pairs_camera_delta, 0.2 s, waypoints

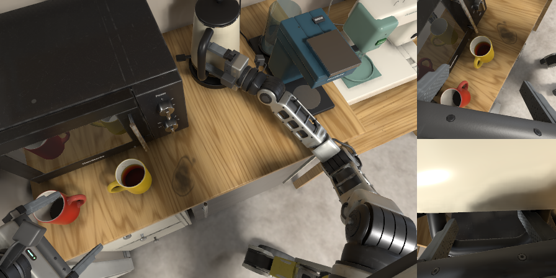R -8 -235 775, -84 -51 17, 0 31 95, 92. L -239 152 488, 22 -20 96, 62 78 2, 110. Camera 790, 1 -37 -93

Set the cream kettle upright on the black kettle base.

R: position x=+0 y=-1 z=-5 rotation rx=+1.8 ry=+0.2 rz=-0.1 grip=+18 | L: position x=+1 y=+1 z=-1 rotation rx=+0.1 ry=+0.0 rz=+0.0
